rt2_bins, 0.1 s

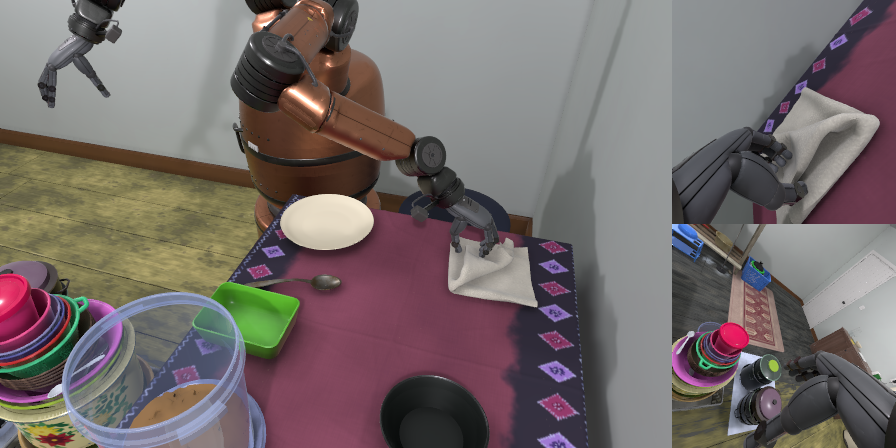R 538 109 272, 0 0 -100, 100 0 0, 81, tips 13 -10 103, 18 89 104, 3 90 105, -11 90 102. L -67 607 24, -4 2 -100, 75 -66 -5, 31, tips 12 -17 104, 18 -61 105, 4 -61 105, -11 -61 102. Camera 465 1132 617, -34 -73 -60, -90 44 -2

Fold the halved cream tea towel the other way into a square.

0 128 128 128 128 128 128 0 128 128 128 128 128 128 128 128 128 128 128 128 127 129 128 128 128 128 179 128 128 128 128 130 128 128 130 128 128 130 128
